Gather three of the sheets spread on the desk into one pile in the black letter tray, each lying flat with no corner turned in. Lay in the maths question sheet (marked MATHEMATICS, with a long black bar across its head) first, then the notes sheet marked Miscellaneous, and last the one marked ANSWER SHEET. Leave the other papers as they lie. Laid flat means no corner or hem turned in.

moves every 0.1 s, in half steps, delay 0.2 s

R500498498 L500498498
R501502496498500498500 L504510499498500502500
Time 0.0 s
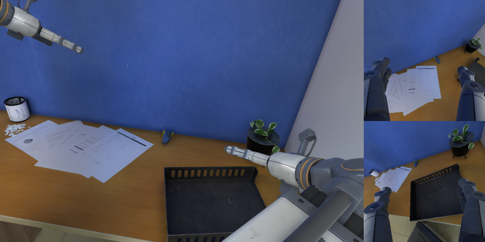C532 R548592354474554580591541502126t500425646i512574647m488574647e544558289 L415551425549557566581500441126t500575645i512426647m488426647e390526362

R505510491493498495500 L511528502496500503500
R508520485488498492500 L517552505493498505500
R509528478484498488500 L524572508489498508500
R512534472481496485500 L530584509488498510500
R515538467479496483500 L530590509488498512500
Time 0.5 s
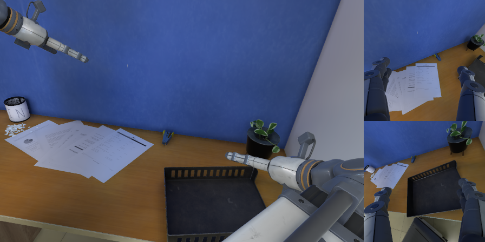C532 R549597351476562575593536500126t500425646i512574647m488574647e544558289 L419562427546562563581500441126t500575645i512426647m488426647e394532364

R520540462475496482500 L530592509488498512500
R523538458472494480500 L530590509488498510500
R527536455472494478500 L532590509488498510500
R529536453472496478500 L532590509486498511500
R530532450472496478500 L530590511486498511500
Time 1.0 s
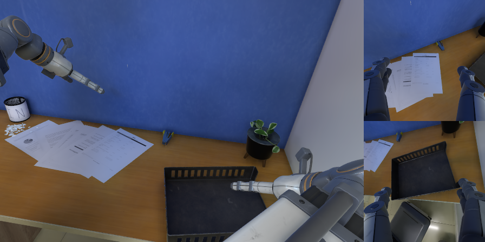C532 R555608340486580558598519498126t500425646i512574647m488574647e544558289 L427587430538573556582501443126t500575645i512426647m488426647e404546370

R532528448470494479500 L530590511488498512500
R532524450472494478500 L530592509488498512500
R531518452474496480500 L530592509488498510500
R527514457477496482500 L528586510488496510500
R526508461479496485500 L528580510488496510500
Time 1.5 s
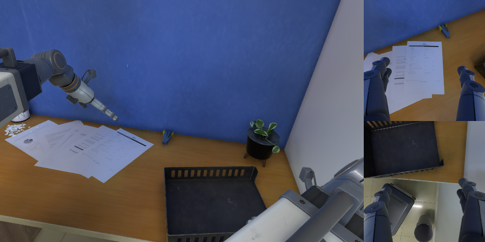C532 R564616326500593536600499501126t500425646i512574647m488574647e544558289 L435613433529583547583502444126t500575645i512426647m488426647e415562379

R521506468484498487500 L523564506491498508500
R516502475486498490500 L515544504495500505500
R510500484491498493500 L506524501496500503500
hold
hold
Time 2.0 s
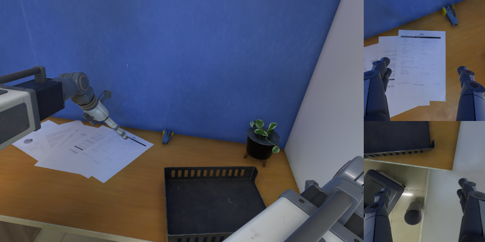C532 R570618319510597522599489504126t500425646i512574647m488574647e544558289 L440629435523588541584504445126t500575645i512426647m488426647e422572384

hold
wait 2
R498498498 L500494498
hold
hold
R500496498 L500500498
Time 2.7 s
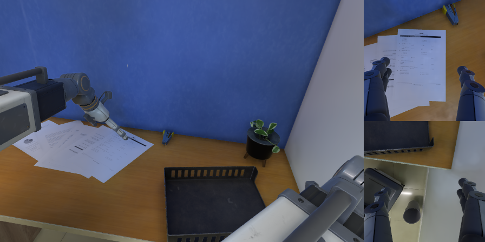C532 R569618319510597522599489505126t500425646i512574647m488574647e544558289 L440629434523588541584503445126t500575645i512426647m488426647e422572384

L497518496498500502500
L495540495497500507500
L492562491495500509500
L492574489493498509500
L492576489493498509500
L492570489495498509500
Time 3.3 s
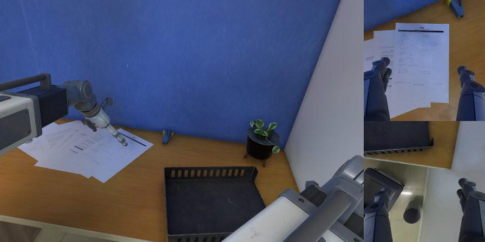C532 R569618318510597522599489505126t500425646i512574647m488574647e544558289 L439639433519590538583506445126t500575645i512426647m488426647e424581385

L495556493497500507500
L497542494
L500528498
L500516498
L500506498
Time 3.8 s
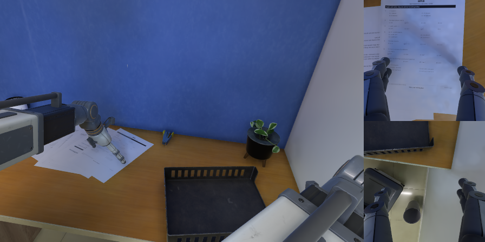C532 R569618318510597522599489505126t500425646i512574647m488574647e544558289 L438656431514592536583509446126t500575645i512426647m488426647e425592386

hold
hold
L511500480
L523498458498500502500
L533498440495500505500
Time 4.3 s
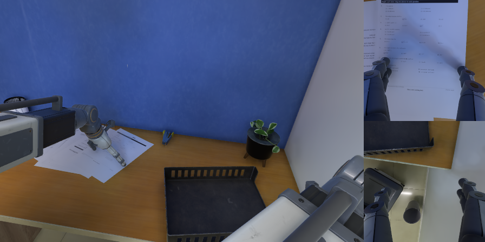C532 R569618318510597522599489505126t500425646i512574647m488574647e544558289 L438657431514592535584508446126t500575645i512426647m488426647e425592385

L539498433493500507500
L541498428491498508500
L541498428491498506500
L541498430491500506500
L539498433491500506500
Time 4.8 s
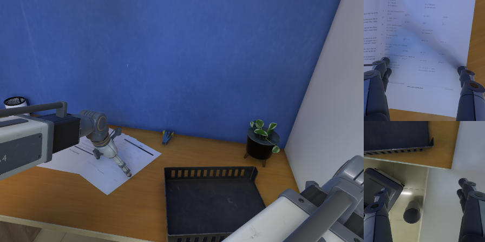C532 R569618318510597522599489505126t500425646i512574647m488574647e544558289 L448657415510595530584508446126t500575645i512426647m488426647e435590372

L532498446491500506500
L522498462
L511498480498500502500
hold
hold
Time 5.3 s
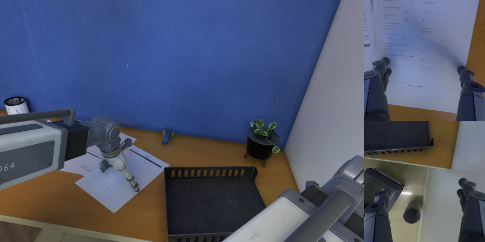C532 R570618318510597522599489505126t500425646i512574647m488574647e544558289 L456657400506597524584508446126t500575645i512426647m488426647e442589364

hold
L500492502490500504500
L503488508483500505500
L506492523481502505500
L506496537479502506500
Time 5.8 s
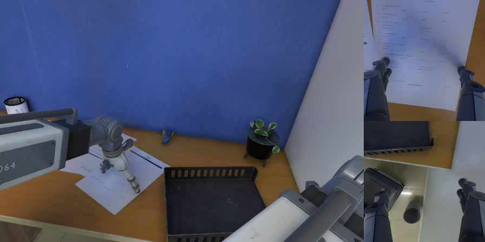C532 R570618318510597522599489505126t500425646i512574647m488574647e544558289 L457656401504598517584506445126t500575645i512426647m488426647e444588368

L510502545479504506500
L509508541481504505500
L504512526488504504500
L501512508496502501500
hold
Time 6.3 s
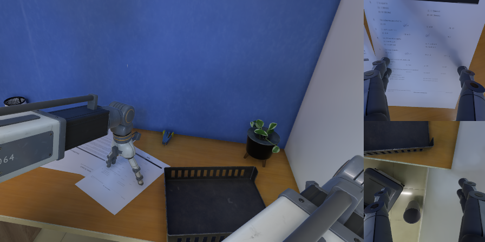C532 R570618318510597522599489505126t500425646i512574647m488574647e544558289 L459658410500600500582501442126t500575645i512426647m488426647e449590387

hold
hold
L500500498t500496500i500505500m500505500
L502500498t500488500i500512500m500512500
L503500495i500513500m500512500
Lt500488500i500512500m500512500
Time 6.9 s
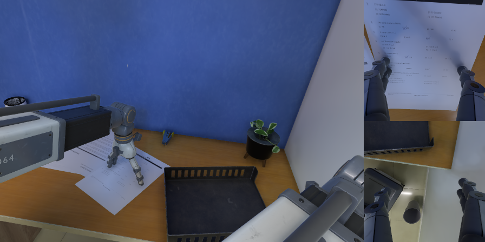C532 R569618318510597522599489505126t500425646i512574647m488574647e544558289 L459658410500600500581500442126t500572645i512429646m488429646e449590387

L502500498t500491500i500513500m500512500
L504500497t500492500i500513500m500513500
Lt500493500i500513500m500513500
L503502495t500493500i500514500m500513500
L503500495t500492501i500514501m500513501
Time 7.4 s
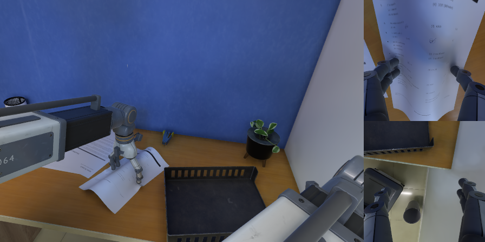C532 R570618318510597522599489505126t500425646i512574647m488574647e544558289 L460658409500600500581500442095t500559645i512447646m488447646e450590386

L503500495t500492501i500512501m500513501
L503498495t500491500i500506500m500506500
L503496495t500491500i500505500m500505500
L504496497t500491500m500504500
L504494497t500491500i500503500
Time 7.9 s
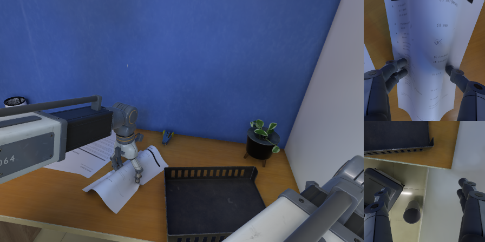C532 R570618318510597522599489505126t500425646i512574647m488574647e544558289 L461658408500600500581501442072t500548646i512460646m488459646e451590386

L502492498t500494500i500507500m500507500
L502492498t500484498i500516498m500516498
L502494498t500479496i500522496m500521496
Lt500484497i500516497m500516497
Li500510499m500510499
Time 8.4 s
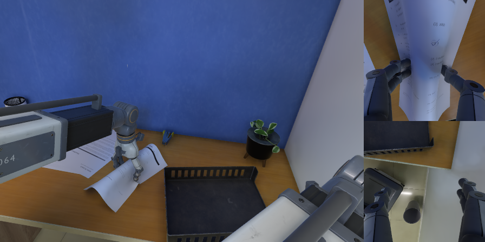C532 R570618318510597522599489505126t500425646i512574647m488574647e544558289 L461657408500600500581500442040t500531644i512474645m488473645e451589385

Lt500499501i500505501m500505501
Lt500502502i500502502m500502502
L498496498t500501501i500502501m500502501
L498480498t500492499i500507499m500507499
L500458498t500483495i500514496m500514496
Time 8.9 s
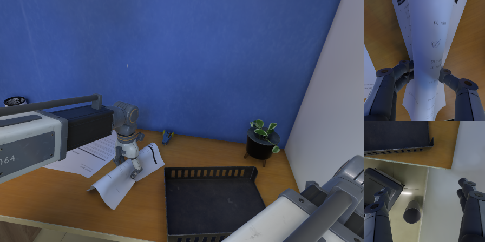C532 R570618318510597522599489505126t500425646i512574647m488574647e544558289 L461657408500600500581500442025t500525644i512483645m488483645e451589385

L502442498t500481493i500515495m500515495
L506432497t500488496i500511497m500511497
L515422493t500498500i500504500m500504500
L526416488t500504503i500500502m500499502
L534414484t500505503i500499502m500498502
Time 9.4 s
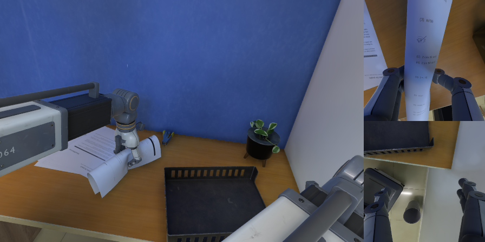C532 R570618318510597522599489505126t500425646i512574647m488574647e544558289 L463641407500600500581500442000t500510640i512496642m488496642e452576384

L536418484t500505503i500498502m500497502
L530434487t500504502i500498502m500498502
L521454490t500503502m500498502
L511474494i500499501
hold
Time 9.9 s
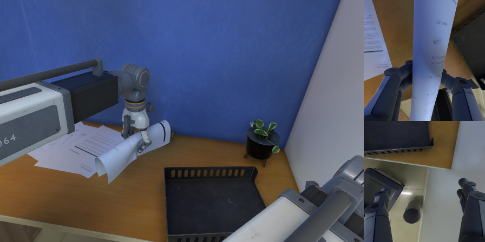C532 R570618318510597522599489505126t500425646i512574647m488574647e544558289 L471623404500600500581500442006t500516644i512493646m488493646e459561381

hold
hold
hold
Lt500501500
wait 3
L521498490500504500500
L545498480500510500500
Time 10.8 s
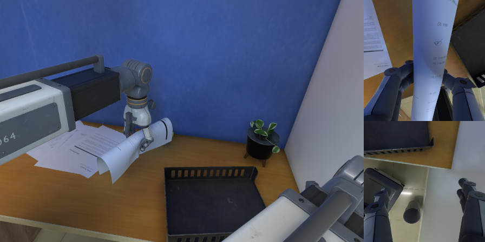C532 R570618318510597522599489505126t500425646i512574647m488574647e544558289 L472622404500600500581500442009t500518645i512493646m488492646e459560381

L570498470502520500500i500499500
L587498463502526498500
L593498460502532498500
L591498462502536498500
L587496463504536497500
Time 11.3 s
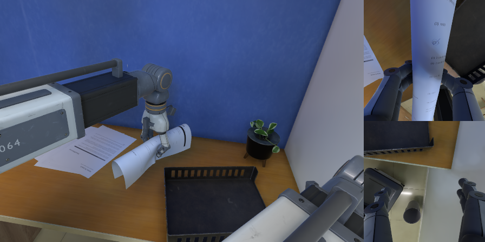C532 R570618318510597522599489505126t500425646i512574647m488574647e544558289 L491622396501600501569501427010t500518645i512492646m488492646e475560375

L587496463504536497500
L585498465502536498500
L585498465502536498500
L585498465502536498500
L585498465501536496500
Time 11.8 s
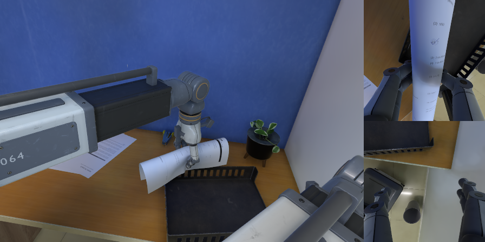C532 R570618318510597522599489505126t500425646i512574647m488574647e544558289 L515622386502600503541502409010t500518645i512492646m488492646e495560367

L584506466501536496500
L576520467502534498500
L553544477502524498500
L528566487502512498500
L509578494
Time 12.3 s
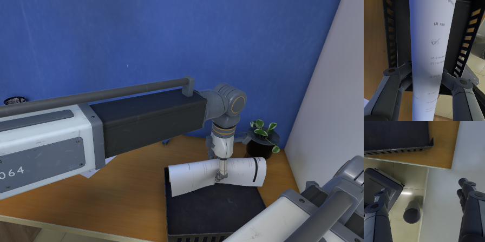C532 R570618318510597522599489505126t500425646i512574647m488574647e544558289 L536627378505600504511503401010t500518645i512492646m488492646e512565361

L501578496
L498566498
L498550498
L498536500
L498528498
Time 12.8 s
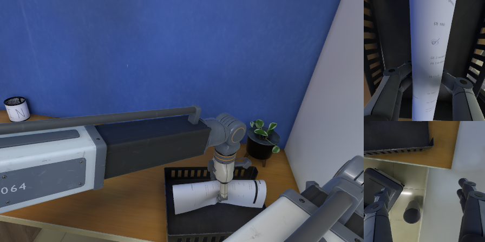C532 R570618318510597522599489505126t500425646i512574647m488574647e544558289 L537646377506600504510503401010t500518645i512492646m488492646e513581360

L498516498
hold
L498498500
hold
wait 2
Lt500504502i500496502m500495502
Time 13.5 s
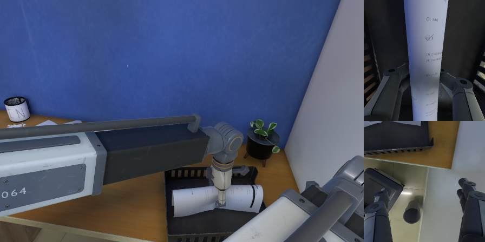C532 R570618318510597522599489505126t500425646i512574647m488574647e544558289 L537651378506600504510503401010t500518645i512492646m488492646e513585360

L500500498t500521504i500475505m500475505
Lt500537502i500456503m500456503
L498500498t500540499i500452499m500452499
L498498500t500529497
Lt500517497i500480496m500479496
hold
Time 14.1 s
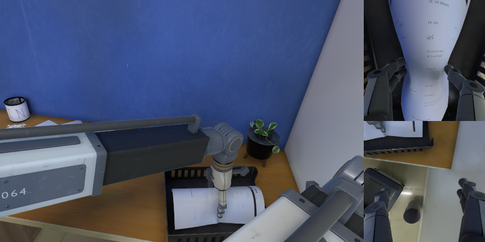C532 R570618318510597522599489505126t500425646i512574647m488574647e544558289 L537651377506600504510503401096t500558647i512445649m488445649e513585360

Li500495499
hold
Lt500500499
L498492498t500502500i500497500m500498500
L498474498t500507501i500491500m500491500
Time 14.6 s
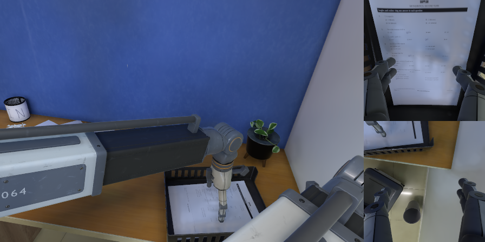C532 R570618318510597522599489505126t500425646i512574647m488574647e544558289 L537651378506600504510503401112t500565645i512436647m488436647e513585361

L498450500i500491500m500491500
L496426501i500493500
L488412504500498500500t500504500m500498500
L463422518502492498500t500503499
L435444533505486493500
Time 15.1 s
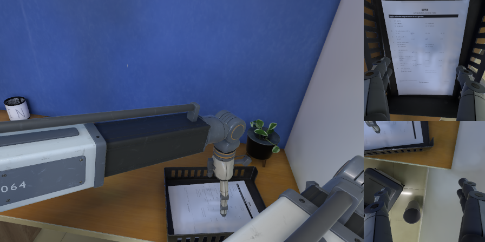C532 R570618318510597522599489505126t500425646i512574647m488574647e544558289 L536637378506600504510503401126t500573646i512426647m488426647e512573360

L414470545507480491500
L407490548505478491500
L403498549505478493500
L403498549507476493500
L403498549507476491500
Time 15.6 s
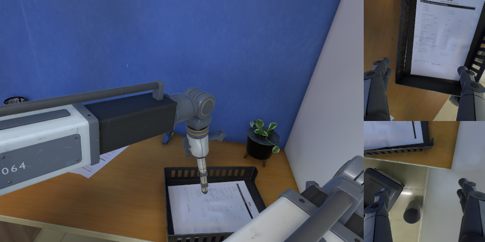C532 R570618318510597522599489505126t500425646i512574647m488574647e544558289 L515630390512599510528506404126t500575645i512426647m488426647e489567366

L405498550507478491500
L405498550507478493500
L405496548507476493500
L405496548507476491500
L405498548507478491500
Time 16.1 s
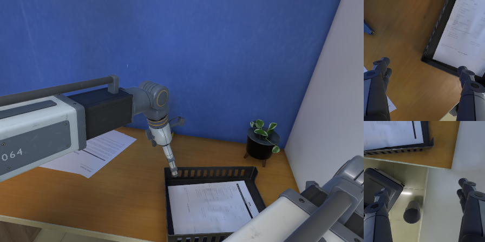C532 R570618318510597522599489505126t500425646i512574647m488574647e544558289 L489629404517597519548508413126t500575645i512426647m488426647e464568371

L403498549507478493500
L405498548507478493500
L405498548507478493500
L405498548507476493500
L405498548507476491500
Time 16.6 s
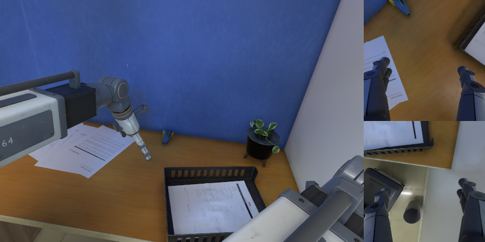C532 R570618318510597522599489505126t500425646i512574647m488574647e544558289 L463629417520594528566508425126t500575645i512426647m488426647e442569377

L405496548507478491500
L405496548507478493500
L407498548507476493500
L411498547505478493500
L418498544505480493500
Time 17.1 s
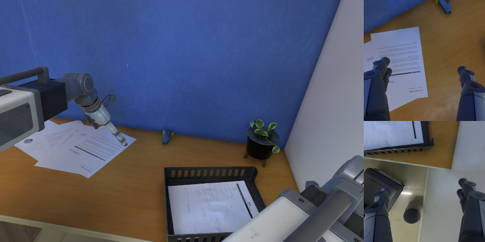C532 R569618318510597522599489505126t500425646i512574647m488574647e544558289 L437629431521590537581506442126t500575645i512426647m488426647e421571383

L437498533505484495500
L459498519504490497500
L479496508
L494496501502498500500
hold
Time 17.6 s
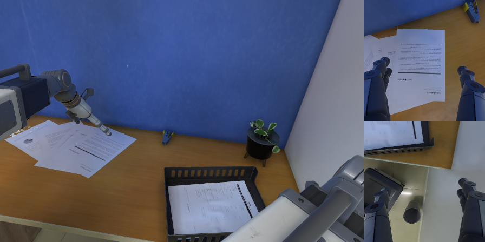C532 R569618318510597522599489505126t500425646i512574647m488574647e544558289 L423629439520588542588504452126t500575645i512426647m488426647e410572388

L502498498500500500500
L500502500
L500518500498500502500
L500540500497498505500
L500560502495498507500
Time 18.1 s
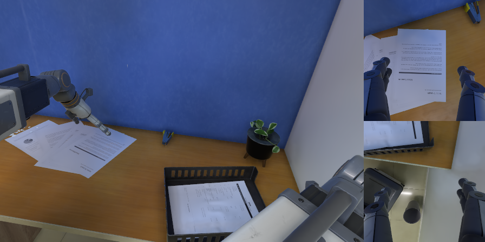C532 R569618318510597522599489505126t500425646i512574647m488574647e544558289 L423631439519589542588504452126t500575645i512426647m488426647e410573388

L499572504493500509500
L498576502494500511500
L498570500493498509500
L500554500
L500540500498500502500
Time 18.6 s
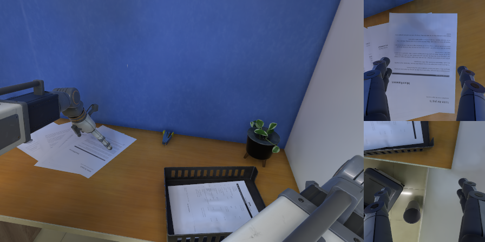C532 R569618318510597522599489505126t500425646i512574647m488574647e544558289 L422650440511592537588508453126t500575645i512426647m488426647e414587392

L500526498
L501516496
L515506483
L533500468498500500500
L549500455496500503500
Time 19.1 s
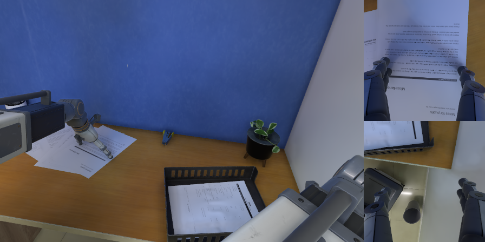C532 R569618318510597522599489505126t500425646i512574647m488574647e544558289 L424657439511592537588508453126t500575645i512426647m488426647e415593392

L557500450495500505500
L560498445493500505500
L560500445491498506500
L560500445491498506500
L560498445493500505500
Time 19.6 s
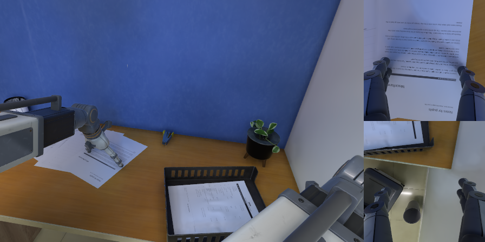C532 R569618318510597522599489505126t500425646i512574647m488574647e544558289 L438657426508595531588508453126t500575645i512426647m488426647e428591383

L560498445493500505500
L556500448492500503500t500499501
L546500458492500503500
L532498470
L517500483498500502500
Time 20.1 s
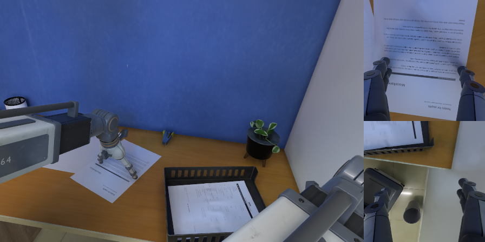C532 R569618318510597522599489505126t500425646i512574647m488574647e544558289 L453657412505597525588508453126t500575646i512426647m488426647e441590375

hold
L500500500t500501500
hold
L498498500498500502500t500501499
L498494502492500503500
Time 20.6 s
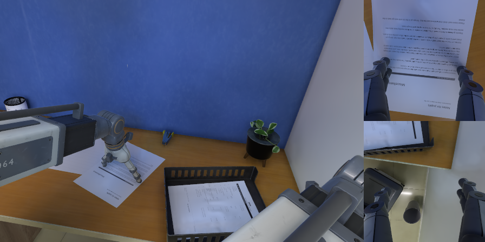C532 R569618318510597522599489505126t500425646i512574647m488574647e544558289 L455657410504597524588507453126t500575646i512426647m488426647e443590374

L499490506485500505500
L497490517481500505500
L496494523478502504500
L494502527478504504500
L494508525480504503500
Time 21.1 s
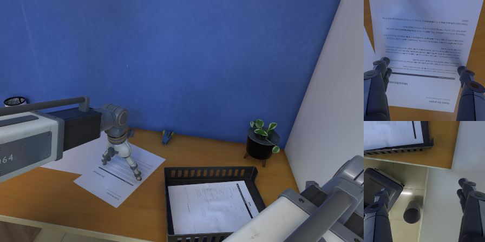C532 R570618318510597522599489505126t500425646i512574647m488574647e544558289 L455656413501600510588504452126t500575645i512426647m488426647e445588384

L496512515488502502500
L499512504
hold
hold
hold
